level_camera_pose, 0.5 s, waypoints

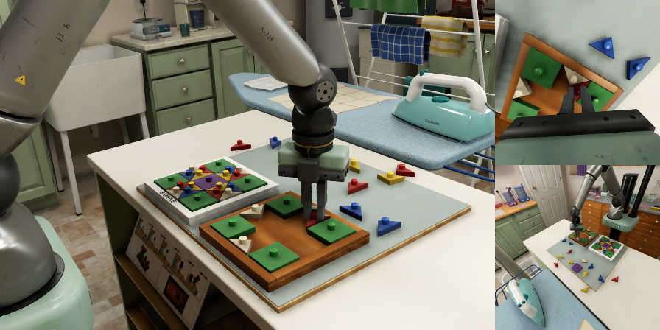R 88 421 751, 0 100 0, 94 0 -35, 12. Base. Camera 473, -3 40 92, 100 7 0
R522605438500600500594500465012 B500500500

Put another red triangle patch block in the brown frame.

R522606438500600500594500465028
